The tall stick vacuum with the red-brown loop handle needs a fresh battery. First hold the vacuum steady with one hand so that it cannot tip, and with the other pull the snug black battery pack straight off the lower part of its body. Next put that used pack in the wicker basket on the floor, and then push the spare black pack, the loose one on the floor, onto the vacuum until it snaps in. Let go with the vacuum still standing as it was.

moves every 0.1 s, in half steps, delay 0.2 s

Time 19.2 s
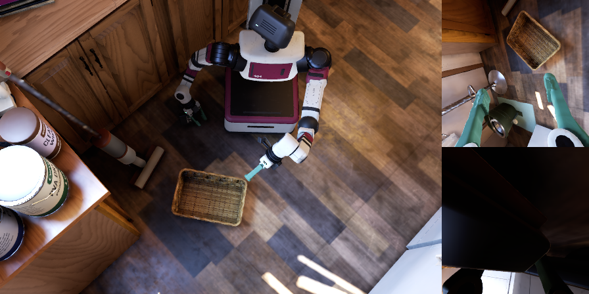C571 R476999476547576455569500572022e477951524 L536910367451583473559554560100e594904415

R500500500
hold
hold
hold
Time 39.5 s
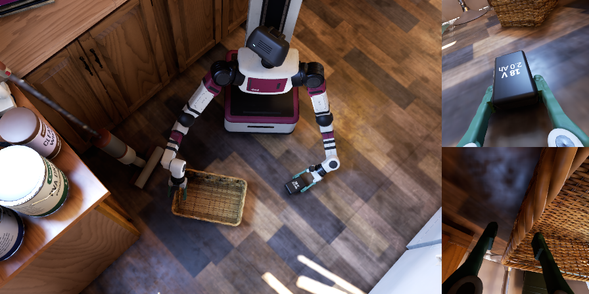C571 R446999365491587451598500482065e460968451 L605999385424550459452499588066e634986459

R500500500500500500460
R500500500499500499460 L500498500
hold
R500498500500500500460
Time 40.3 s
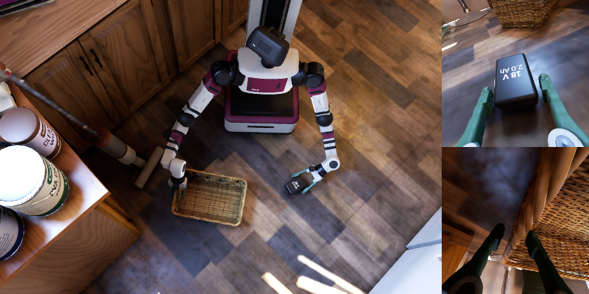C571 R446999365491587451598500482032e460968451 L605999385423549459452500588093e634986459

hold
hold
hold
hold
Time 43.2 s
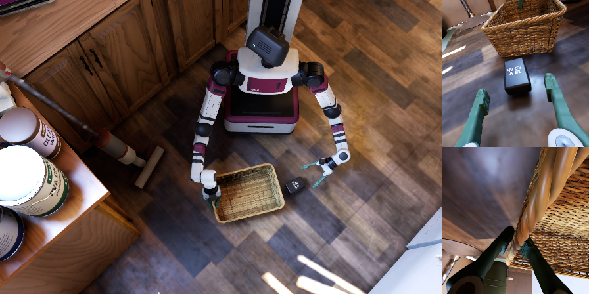C571 R495999352511587452598499522007e483971437 L616999391423549459452500588100e645985469

hold
R500500500500500500540
R500500500500500500540
R500500500499500501540
R500500500499500501540
R500500500500500500540
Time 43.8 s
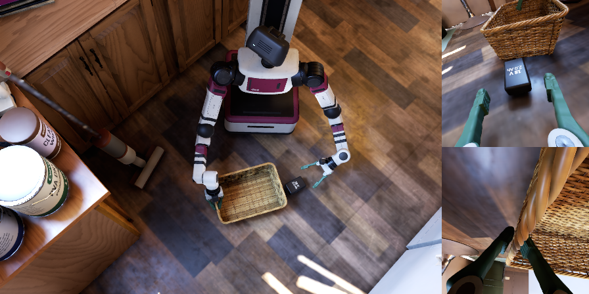C571 R497999351512587452597499522007e483971437 L616999391423549459452500588100e645985469

R499500501500500500540
R497500500500500500538
hold
hold
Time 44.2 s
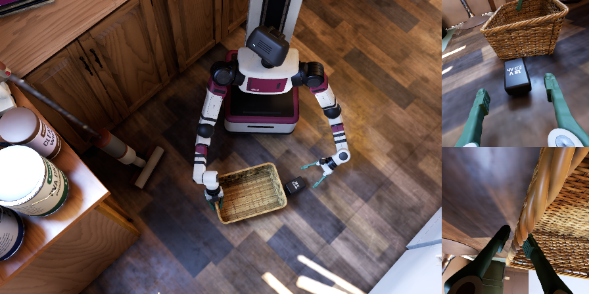C571 R497999351512587452597499522030e483971437 L616999391423549459452500588100e645985469

L500498500
hold
hold
hold
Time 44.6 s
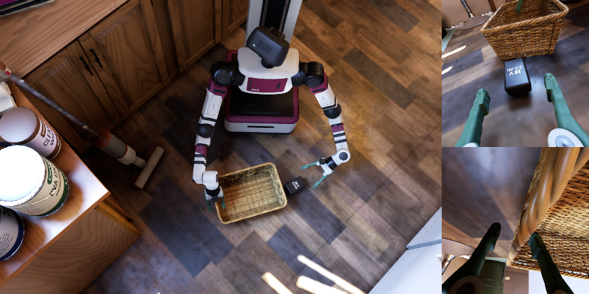C571 R497999351512587452597499522055e483971437 L616999391423549459452500588100e645985469

hold
R500496503500500500510
R498476513
R491454522
R470436521494506497500
R449430513487514493500
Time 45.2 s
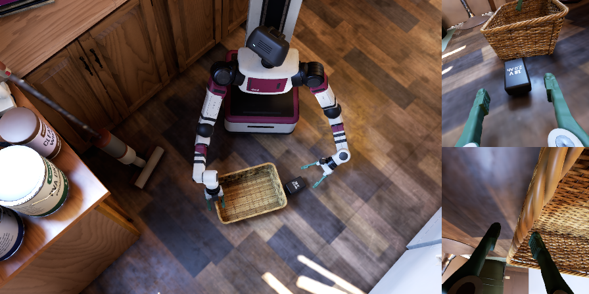C571 R496999353512587452597499522058e481973440 L616999391423549459452500588100e645985469

R432430499482518490500
R422434489479522487535
R418430487476524484500
R421426490475522485500
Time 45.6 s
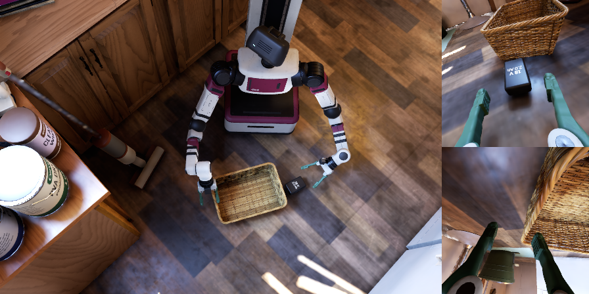C571 R484999355510580441599496512066e468971446 L616999391423549459452500588100e645985469

R427422496473520484500
R432420499473520481500
R441418505475518480500
R449416510473516478500
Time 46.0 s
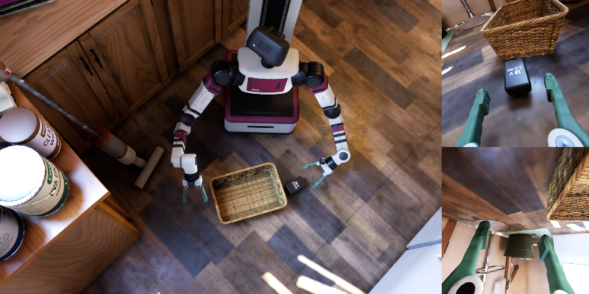C571 R467989353509566426599484497099e455965453 L616999391423549459452500588100e645985469

R459418515475514477500
R469424516476512473500
R478428518478510471500
R485434522479510470500
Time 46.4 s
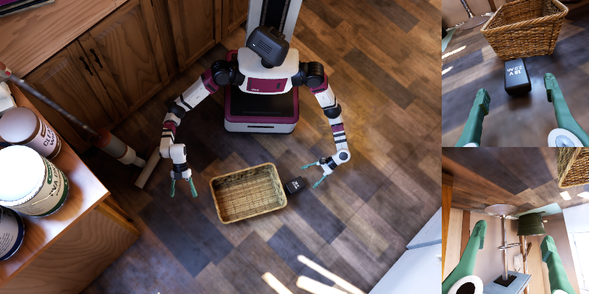C571 R457971356509550414594466490100e445958462 L616999391423549459452500588100e645985469

R492442527481508469500
R498450530482506467500
R504462535481504469500
R506478544479504470500
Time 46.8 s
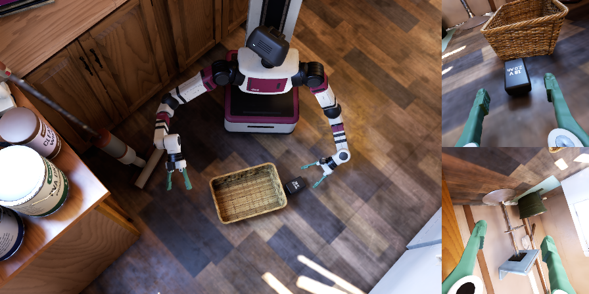C571 R454957361513534407582444491100e439953471 L616999391423549459452500588100e645985469

R512504558474506473500
R519526571471508475500
R514530570472510477500e514542581
R505520562473514478500e526552567
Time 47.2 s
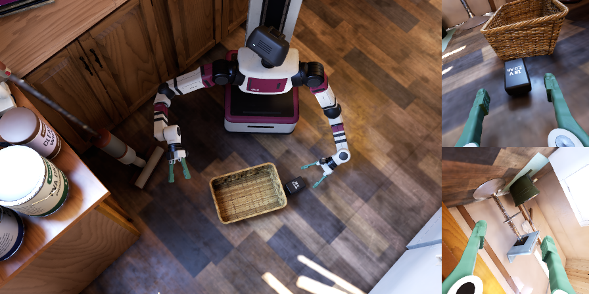C571 R456955373514514402568427499100e437953487 L616999391423549459452500588100e645985469

R495510555473518478500
R486500549475520480500
R479494542476520478500
R474492536476520478500
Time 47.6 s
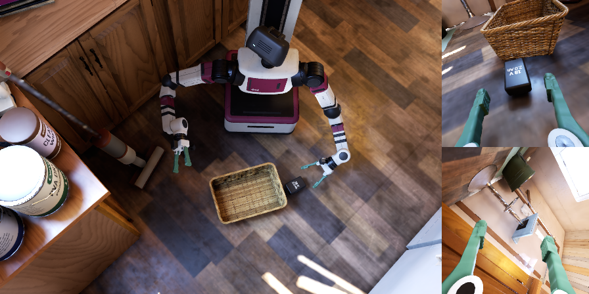C571 R456959386503493400555417508100e441962500 L616999391423549459452500588100e645985469

R470490532479520476500
R467490529481518474500
R464490526482518473500
R461492523484516471500
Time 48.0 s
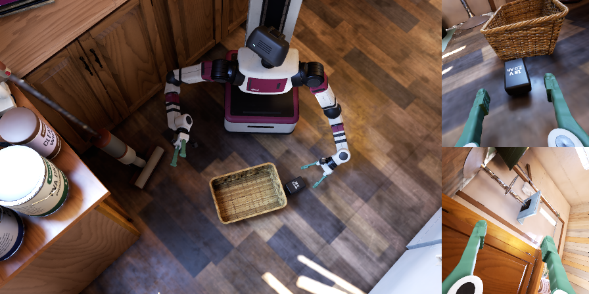C571 R450957394486478403541410515100e445966506 L616999391423549459452500588100e645985469

R461492521484516471500
R460494519485516470500
R459496518485514470500
R457500516484514469500
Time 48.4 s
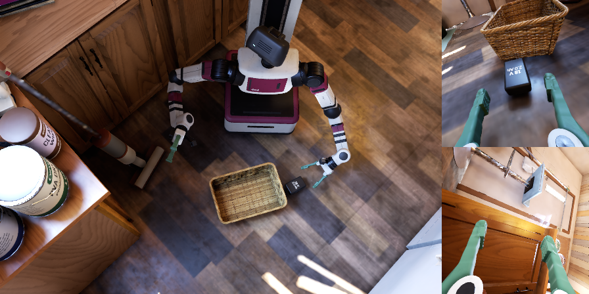C571 R442955399469471410523405522100e448969508 L616999391423549459452500588100e645985469

R457502516484516469500
R457502516485514470500
R457502516485514470500
R457504516484516471500
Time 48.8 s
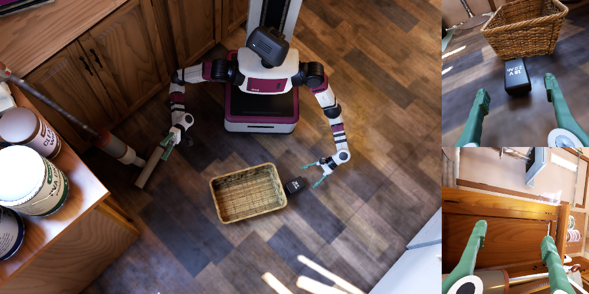C571 R432955403452470417503405532100e450971508 L616999391423549459452500588100e645985469

R457506516482516470500
R457506516482516470500
R459506515482516473500
R457508513482516473500
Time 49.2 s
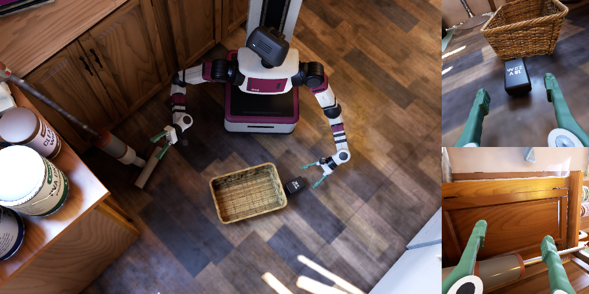C571 R423956407437473427486412545100e451973506 L616999391423549459452500588100e645985469

R457508513482516473500
R459508515482516473500
R460508513481518474500
R462508512481518474500
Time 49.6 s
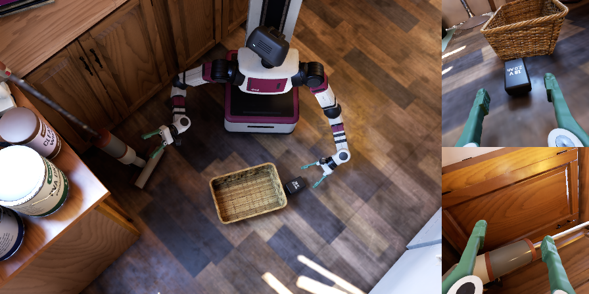C571 R413957410424478439474423559100e451974503 L616999391423549459452500588100e645985469

R463508511481518474500
R463508511479518476500
R466508511479520476500
R467506509479520476500
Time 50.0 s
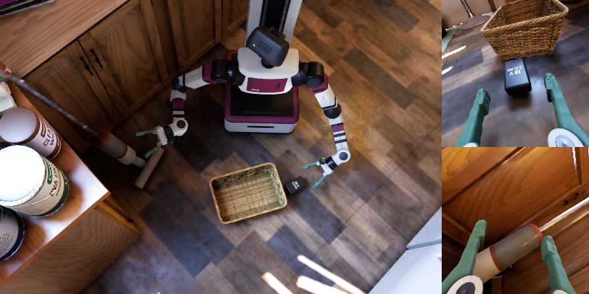C571 R404959413413486452469439574100e451975498 L616999391423549459452500588100e645985469

R469506508478520477500
R469506508479520478500
R470504507479520478500
R474502505479520478500
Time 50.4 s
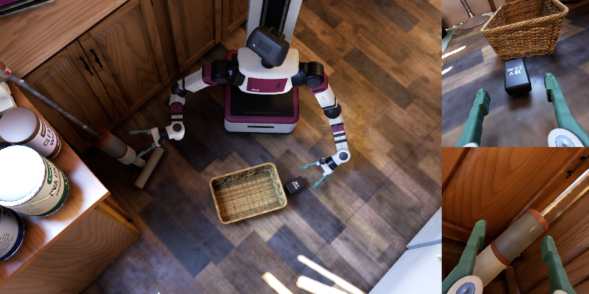C571 R397961415405496468472459587100e450974491 L616999391423549459452500588100e645985469

R477502505479520478500
R477500505479520478500
R480500502478522480500
R483498503478522480500
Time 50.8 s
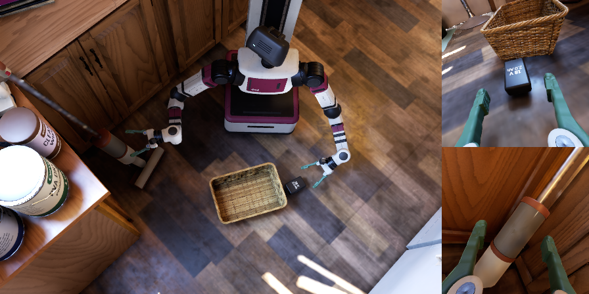C571 R391962416402508482481478596100e448972483 L616999391423549459452500588100e645985469

R486498503479522478500
R487498504481522480500
R491498503483518483500
R496498501487514487500
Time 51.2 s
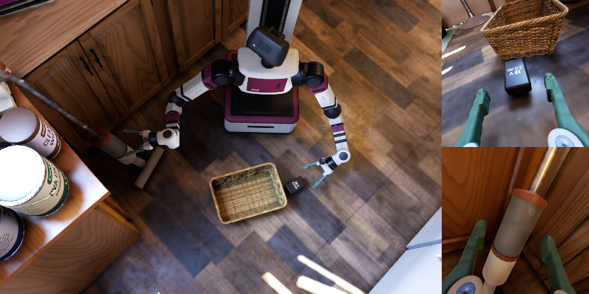C571 R387961417402521496495496600100e447968475 L616999391423549459452500588100e645985469

R499498501493508493500
hold
hold
hold
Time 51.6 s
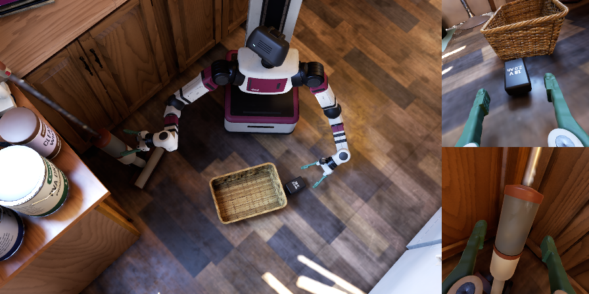C571 R386961417404529503504504600100e447966471 L616999391423549459452500588100e645985469

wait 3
R499502501
hold
R500500500
hold
R497500500
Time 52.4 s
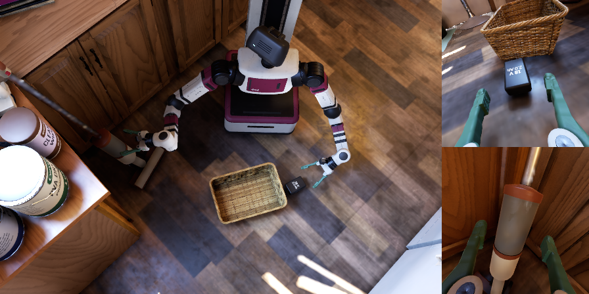C571 R386961417404529503504504600100e447966472 L616999391423549459452500588100e645985469

R477506502
R457512505
R445516506
R441518505
R449516502
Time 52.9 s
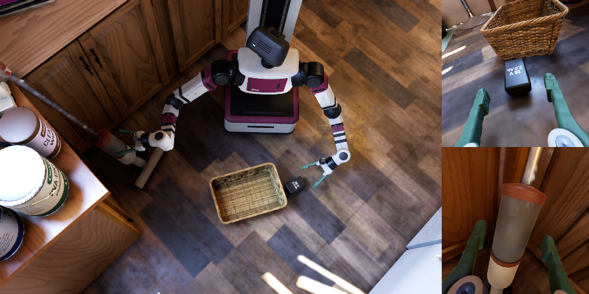C571 R378963418404529503505504600100e445964473 L616999391423549459452500588100e645985469

R462510501
R470508501
R476506501
R483504500
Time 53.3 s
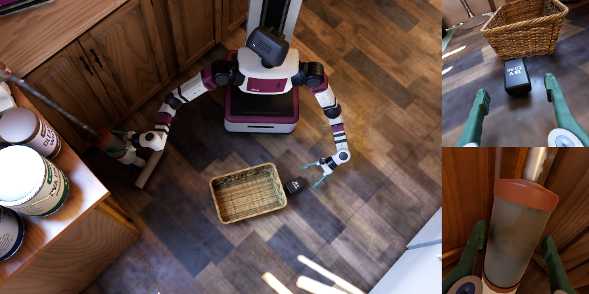C571 R368967419404529503504504600100e444962472 L616999391423549459452500588100e645985469

R489504500
hold
hold
R500500500500500500460
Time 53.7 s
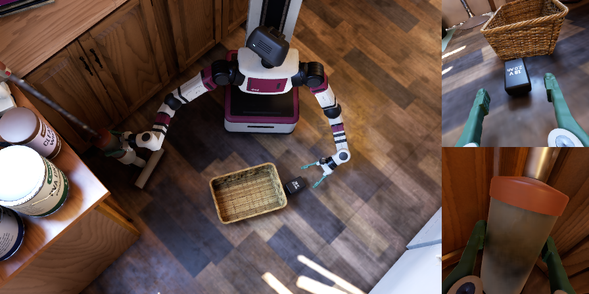C571 R366967419404529503504504600100e444962471 L616999391423549459452500588100e645985469

R500500500500500500460
R500500500500500500460
hold
R499500501500500500460
R500500503500500500490
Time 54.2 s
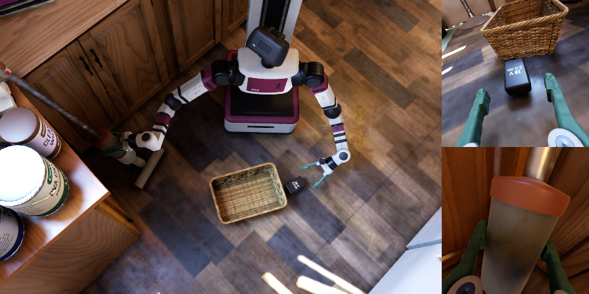C571 R366967418404529502504504600092e444962470 L616999391423549459452500588100e645985469

R500500503500500500490 L500500500
R499500504500500500490 L500500500
hold
hold
hold
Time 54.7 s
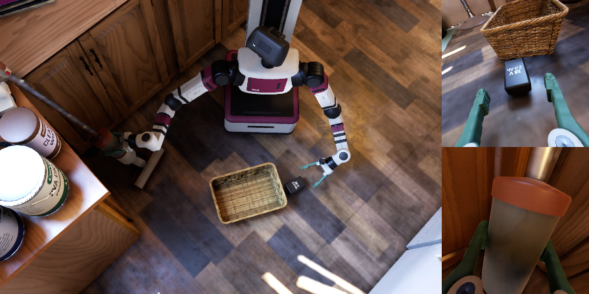C571 R366967418404529502504504600091e444962471 L616999391423549459452500588100e645985469

hold
hold
R500500500
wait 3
R500500500500500500510
hold
L500500500
R499500501
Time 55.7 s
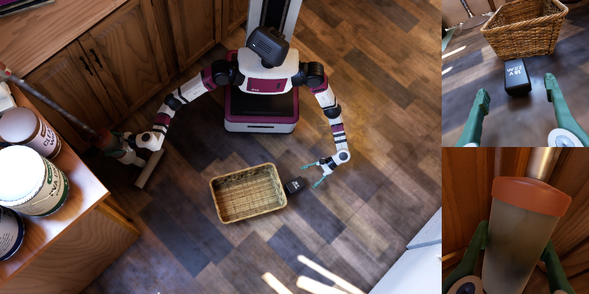C571 R366967418404529502504504600091e444962470 L616999391423549459452500588100e645985469

hold
R501498499
R500500497
R494500497
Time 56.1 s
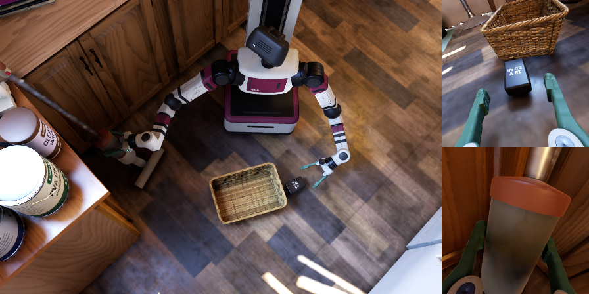C571 R365967418404529503504504600100e444962471 L616999391423549459452500588100e645985469

R490500498
R489500500
R490500501
R493500501
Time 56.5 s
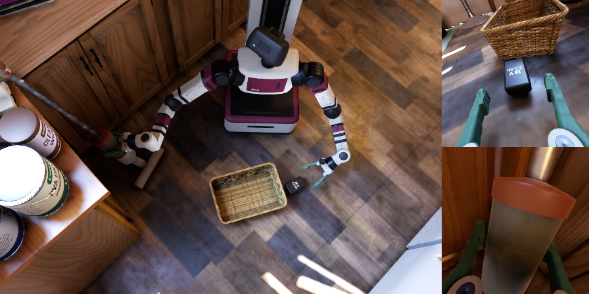C571 R364967418404529502504504600100e444961469 L616999391423549459452500588100e645985469

hold
hold
R499500499500500500460
R499500499500500500460
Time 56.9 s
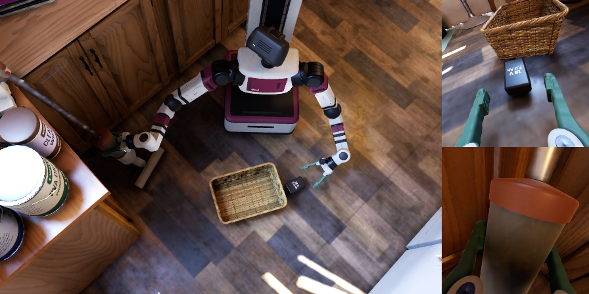C571 R363967418404529503504504600100e444961469 L616999391423549459452500588100e645985469

R500500500499500501460
hold
R499500499500500500490
R499500499500500500490
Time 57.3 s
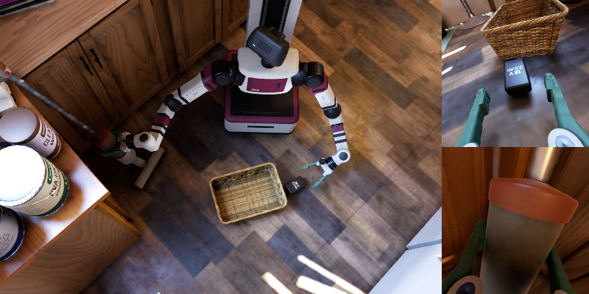C571 R363967418404529503505504600098e444961469 L616999391423549459452500588100e645985469

R499500499500498500490
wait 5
R499494499
R500486497
R503472497
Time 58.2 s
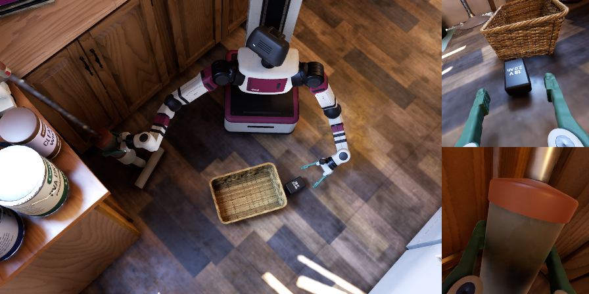C571 R363967418404529503505504600097e444961469 L616999391423549459452500588100e645985469

R513460496
R540448495500498500500
R567446491499496501500
R584450492499494501500
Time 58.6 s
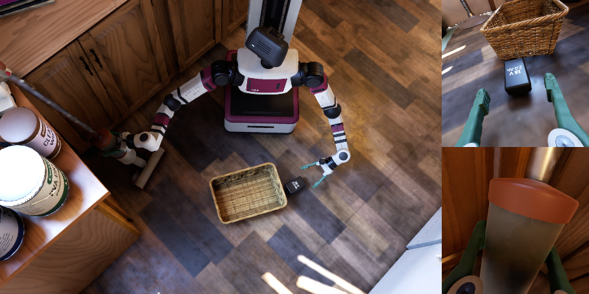C571 R365965418405530502504504600097e443960471 L616999391424550459452500588100e645985469

R589458497500494503500
R589464503500492503500
R589470506500490503500
R590472510499486501500 L500500500
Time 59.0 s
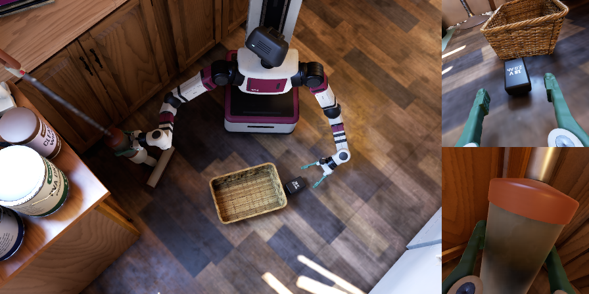C571 R384959417405530498499504600097e444964475 L616999391424549459452500588100e645985469

R589472511497484503500
R588474510497480503500
R586476506497474500500
R579480501499472499500
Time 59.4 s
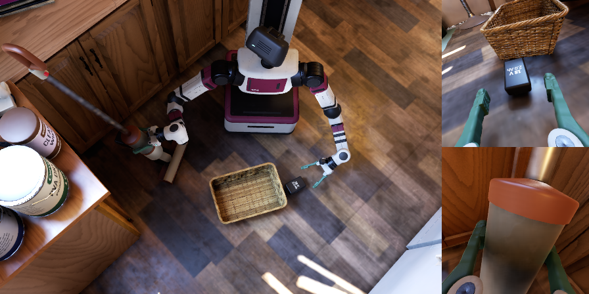C571 R404957419405529487487504599097e449972478 L616999391423549459452500588100e645985469

R569484494499470499500
R562486487497470500500
R560484484497470500500
R557488481497470500500
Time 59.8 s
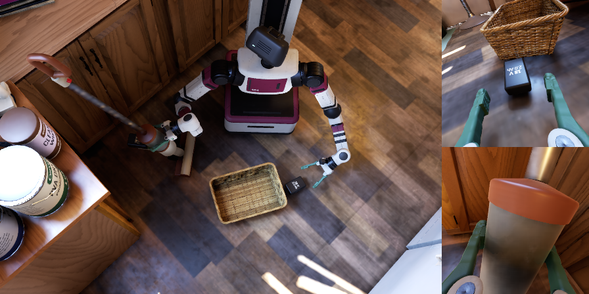C571 R420956418411530465465503594097e456979481 L616999391423549459452500588100e645985469

R554490478497468497500
R551490475497468497500
R550488474499468499500
R549490470499468501500
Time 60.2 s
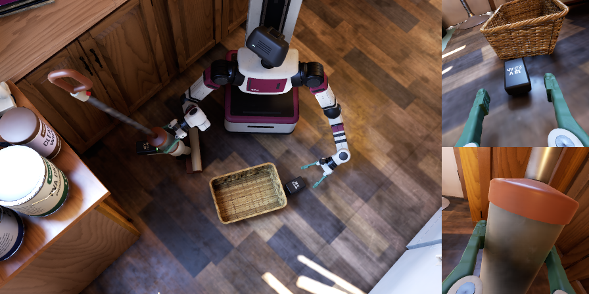C571 R432957414422529445444504583097e463985484 L616999391423549459452500588100e645985469

R547492465499468501500
R544494463499470499500
R544494463499470499500
R546492461499468499500
